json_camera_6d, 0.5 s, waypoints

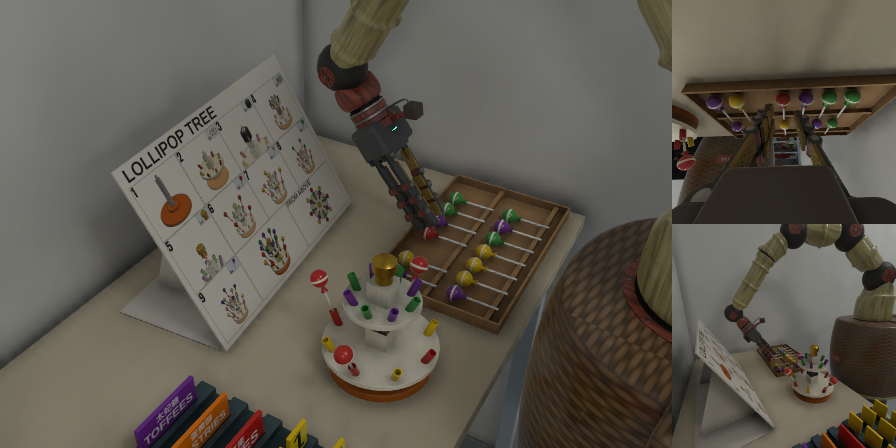R 154 -22 1261, 52 83 21, 52 -50 69, 32. Base. Camera 788, 0 -81 -59
{"arm": {"position": [0.154, -0.022, 1.261], "rotation": [-0.681, 0.249, 0.689, 0.518, -0.502, 0.693], "gripper": 0.032}, "base": [0.000, 0.000, 0.000]}

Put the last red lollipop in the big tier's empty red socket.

{"arm": {"position": [0.152, -0.021, 1.261], "rotation": [-0.680, 0.248, 0.690, 0.518, -0.502, 0.692], "gripper": 0.032}, "base": [0.000, 0.000, 0.000]}
